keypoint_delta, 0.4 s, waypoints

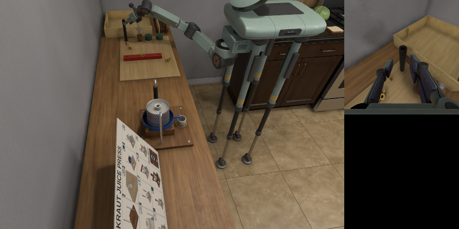R -323 728 1688, -64 62 46, 58 0 81, 42. Base. Camera 907, 1 71 70, 100 -1 0

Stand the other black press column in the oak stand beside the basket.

R459537531500499502501499502 B500500500
